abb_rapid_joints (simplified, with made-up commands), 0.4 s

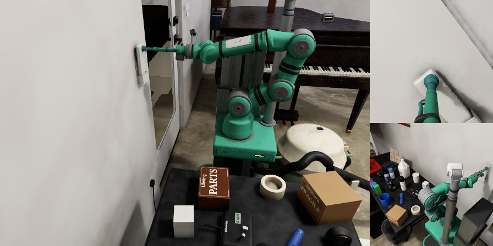R joints 96 -60 37 128 147 22 50, 52 -469 1217, 4 -100 3, -87 -4 -49, 0. Torso joints 423. Camera 1201 -44 1596, -82 -16 -55, -18 98 -2
MoveAbsJ [96.5,-59.5,36.7,128.5,147.1,22.0,50.2], v10, fine, tool0;
g_MoveTo 0.0;
Set_torso [423.5];

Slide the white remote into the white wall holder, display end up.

MoveAbsJ [96.6,-62.8,41.6,126.1,145.5,21.0,52.5], v50, fine, tool0;
